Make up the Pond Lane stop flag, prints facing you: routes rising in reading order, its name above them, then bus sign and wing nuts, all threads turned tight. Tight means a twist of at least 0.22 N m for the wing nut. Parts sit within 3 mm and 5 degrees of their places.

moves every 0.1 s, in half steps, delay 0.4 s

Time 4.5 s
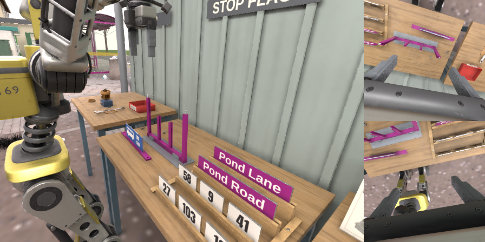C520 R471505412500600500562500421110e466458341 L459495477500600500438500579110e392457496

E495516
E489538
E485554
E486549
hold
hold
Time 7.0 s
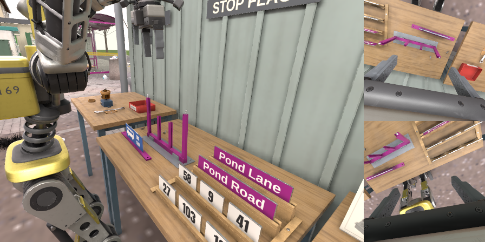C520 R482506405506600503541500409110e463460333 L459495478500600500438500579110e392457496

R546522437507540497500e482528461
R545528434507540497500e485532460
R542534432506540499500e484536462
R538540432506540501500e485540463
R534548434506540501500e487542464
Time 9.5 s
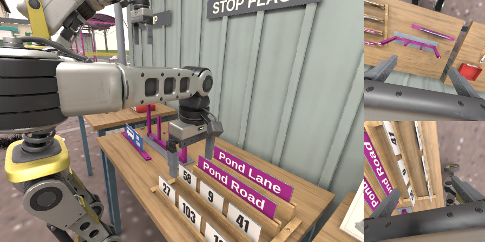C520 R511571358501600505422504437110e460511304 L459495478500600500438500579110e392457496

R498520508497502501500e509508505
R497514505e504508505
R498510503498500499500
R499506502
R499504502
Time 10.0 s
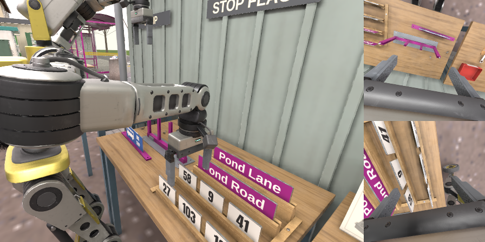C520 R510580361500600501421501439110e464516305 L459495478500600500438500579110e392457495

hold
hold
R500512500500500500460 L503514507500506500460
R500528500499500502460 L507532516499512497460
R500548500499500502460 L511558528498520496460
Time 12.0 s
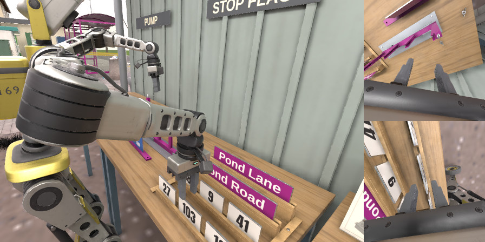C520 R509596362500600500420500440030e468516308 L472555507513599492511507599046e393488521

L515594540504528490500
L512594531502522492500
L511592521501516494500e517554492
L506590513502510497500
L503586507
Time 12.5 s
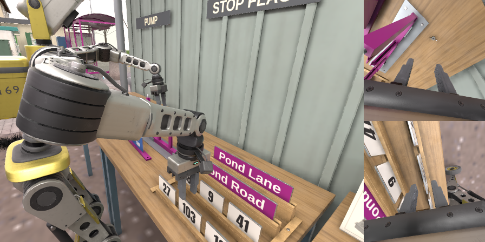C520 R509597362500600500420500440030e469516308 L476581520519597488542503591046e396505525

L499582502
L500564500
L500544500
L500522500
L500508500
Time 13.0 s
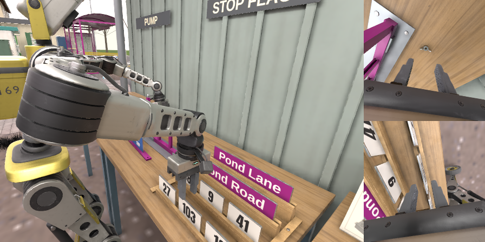C520 R509596362500600500420500440030e469516308 L478606524521597487552500586046e401521523

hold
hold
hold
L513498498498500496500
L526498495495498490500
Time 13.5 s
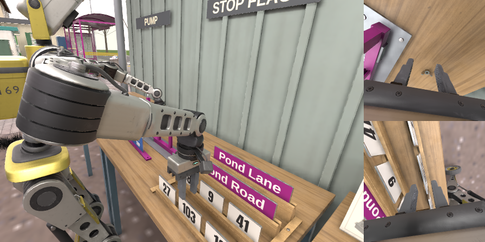C520 R509596362500600500420500440030e468516308 L478614524521597487551500586046e403529520

L547500489490496482500
L559500487488496478500
L554498489488498481500
L536498492492498486500
L518500497
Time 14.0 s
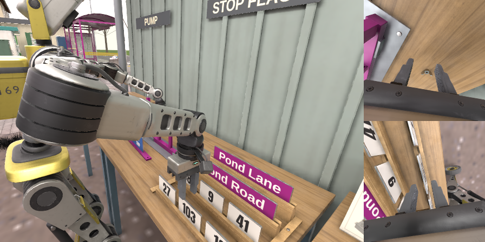C520 R509596362500600500420500440030e468516308 L482613523526595485551500586046e403530520

L507500500
hold
hold
hold
hold
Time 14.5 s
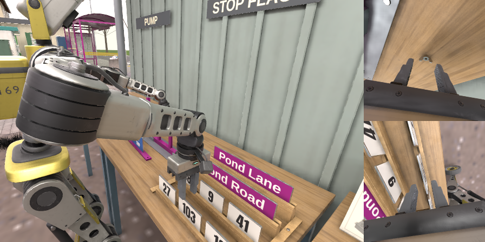C520 R509596362500600500420500440030e469516308 L492613521538590479549500587046e407536515

L506498499496496491500
L513498498492494483500e482506510
L514500497489492479500e482512510
L514498497488492481500
L508498498493496489500
L504500500
hold
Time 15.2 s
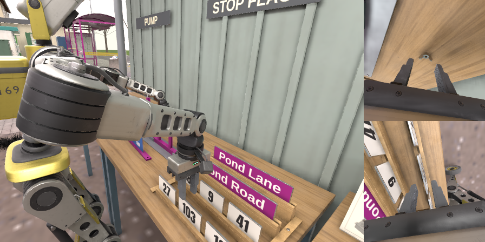C520 R509596362500600500420500440030e468516308 L493613521544587477547500588046e405537516

hold
hold
hold
L499500497
hold
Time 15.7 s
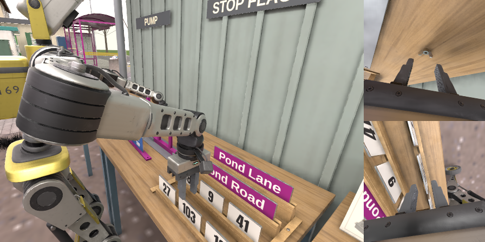C520 R509596362500600500420500440030e469516308 L495613520552581475544500590046e403539517

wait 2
L500510500498502499500
L502520501
L500526500500502500500
L500526500500502500500
L500524500
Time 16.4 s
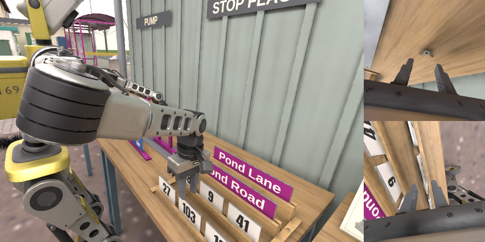C520 R509596362500600500420500440030e469516308 L495613520552582475544500590046e403539517

L499522497
L500512500
hold
hold
L500500500500500500460
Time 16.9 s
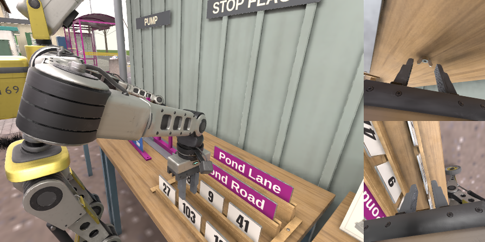C520 R509596362500600500420500440030e469516308 L495619520552581473546501589046e406544512

L500500500500500500460
L499500502500500500460
L500500500500500500490
L500498500500500500490
L500486500500500500490
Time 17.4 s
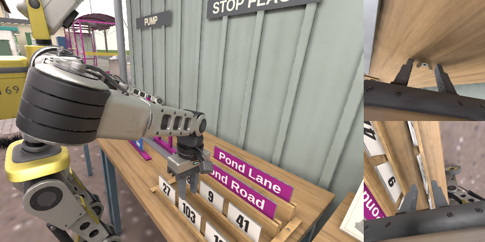C520 R509596362500600500420500440030e469516308 L495621520552581473545501589045e406545511

L501468503
L502440501
L500418500e477440542
L498400499
L498392499
L500388500
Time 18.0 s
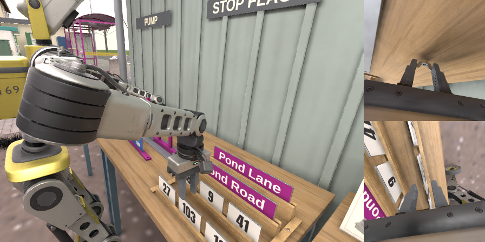C520 R509596362500600500420500440030e469516308 L495617520552581473545501589033e405543514

L500388500e483434520
L500388500e489432514
L500388500
L500388496
L498392487
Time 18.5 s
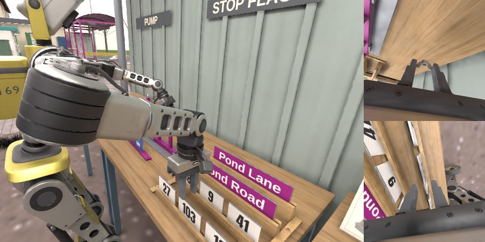C520 R509596362500600500420500440030e468516308 L495591520552581473545500589033e399526523

L494402464e487444502
L488418439e486444501
L484448415e484452499
L482474400e488460497
L480492391e497466493
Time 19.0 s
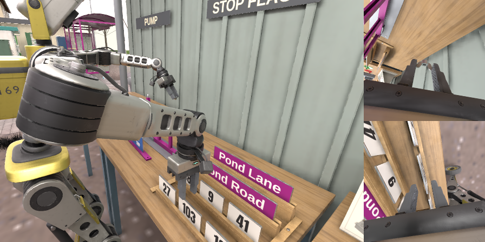C520 R509596362500600500420500440030e468516308 L495561519552581473545501589033e395510526

L481498390e505466489
L481500390e512466484
L480500391e518462478
L478500390
L479500389
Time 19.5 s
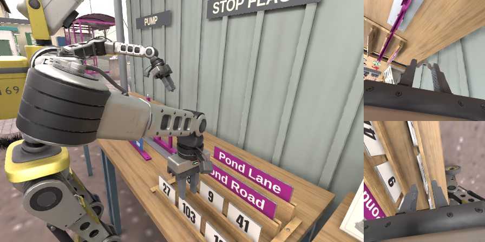C520 R509596362500600500420500440030e468516308 L491549496552581473545500589033e392497525

L481500390500500500500
L481500390e539454449
L480504391e541456441
L479510393e545466438
L484530401e549482439
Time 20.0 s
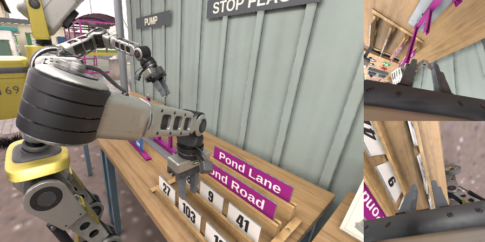C520 R509596362500600500420500440030e468516308 L485549467552581473545500589033e397487519

L486556416
L490584444
L495602471
L497610489
L499610497
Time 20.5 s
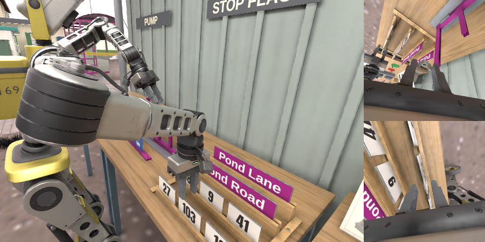C520 R509596362500600500420500440030e468516308 L480552438552581474545500589033e409478503

L499610502e529592502
L501610503
L502610501
L500608500
L500598500e503586495
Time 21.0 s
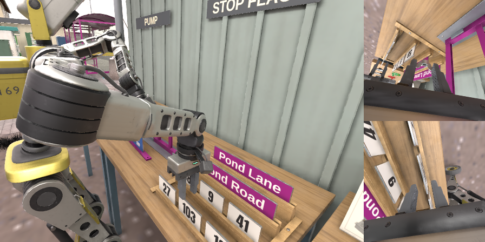C520 R509596362500600500420500440030e468516308 L478578430552581473545501589033e422495499

L499586502e499574490
Re499500502 L499568502e498554492
L500550500e497542493
L500536500
L500522500
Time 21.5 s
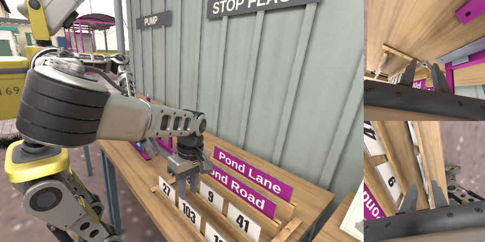C520 R509596362500600500420500440030e468517308 L479607430552581473545501589033e425520498

hold
hold
hold
L500500500
R500502500 L500500500500500500513
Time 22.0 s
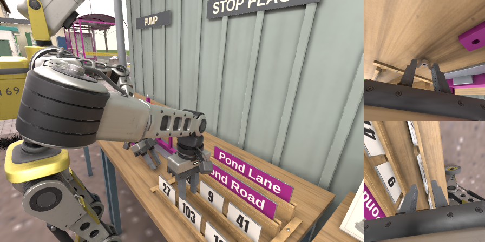C520 R509596362500600500420500440030e468517308 L478620430552581473545500589033e425531496

R500512500
R500524500 L500498500
R500536500 L499484502
R500542500500502500500 L496468507502500501484
R502538501 L483450524505504503500
R500530500500500500470 L467438546507506507500e491416530
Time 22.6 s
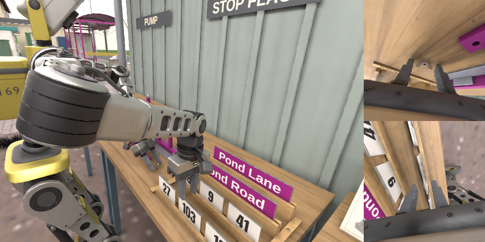C520 R509597362500600500420500440030e469517308 L478620430552581473545500589046e425532496

R499516502e509498505 L453438565509508508500e480400537
R500502500e500500500 L443444573510508511500
R500486500e491502495 L440450578512508512500
R500468500 L442450579512510512500e454404528
R499446502 L440448578512510512500e441418534
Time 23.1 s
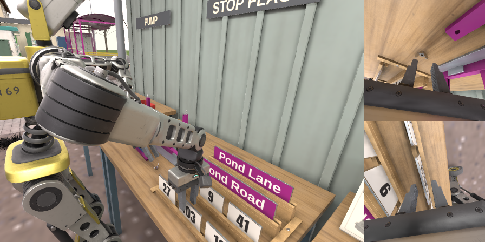C520 R510607362500600500420500440025e473517311 L475610435550583475547498588030e424520501

R499428502 L439448580512510512500e429428539
R498410511 L441448581513510513500e422436539
R495400523 L442448579510512514500e413446538
R492406544 L439448580510512514500e401464542
R487418567 L439448580510510514500e387490550
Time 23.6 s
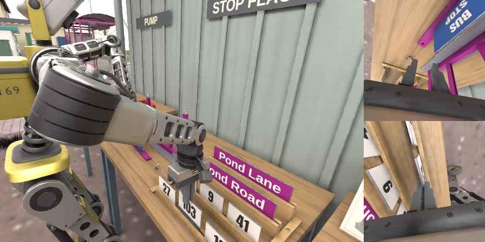C520 R510601362500600500420500440003e470517309 L460596456540590480555495584030e412495510

R484436587 L439450580510510514500e379514552
R481448596 L439450580510512514500e376530546
R479454600 L439448580510512514500e379542536
R480456601 L439448580509512515500e388548525
R480458601 L439448580509510515500e401540512
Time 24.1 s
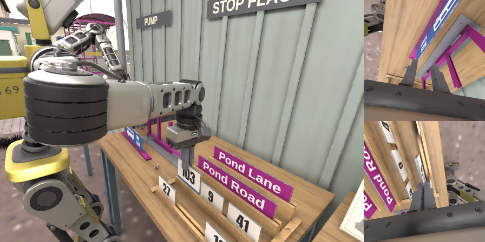C520 R508577371500600500420500440003e471517310 L444581477528595486563493577030e387484522

R480456601 L440448583509510515500e413524500
R480456601 L440446583508510514500e425510492
R481456599 L440448583508512514500
R480456601 L441450581509512515500
R480456601 L445452574508510514500
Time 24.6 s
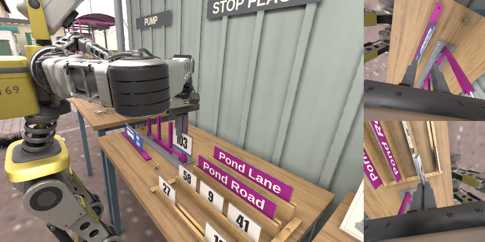C520 R503564397500600499420499440003e489513327 L428567498516598492571494570030e356493531

R480456601 L458462556505506510500
R481456599e511466601 L472476537505504508500
R485462597e502466595 L486488519
R489468590
R500484575
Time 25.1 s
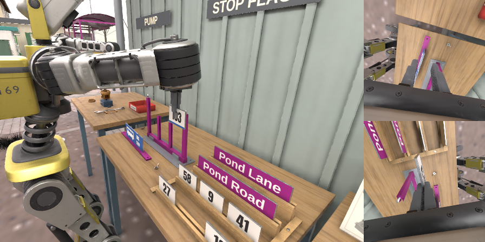C520 R498552424500600499420499440003e502505353 L413554519503600498579499562030e339497528

R512500561
R517510545
R518512532
R511508516
hold
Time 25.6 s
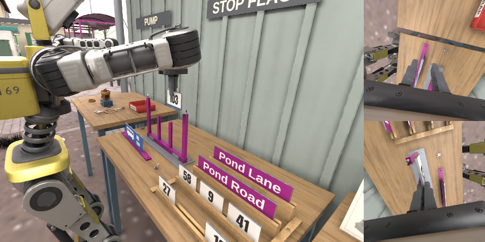C520 R494543449500600499420499440003e503498378 L409550524500600500580500560030e337498528

hold
hold
R500508500
R499516502
R500522500
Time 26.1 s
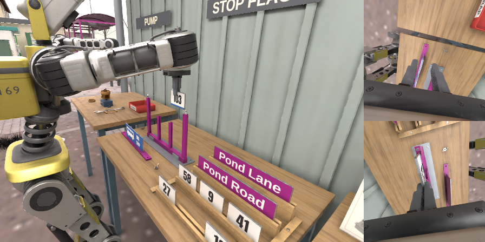C520 R498545456500600500420499440003e502499385 L409550524500600500580500560030e337498528

R500524500
R500528500
R500532500
R500544500
R500560500
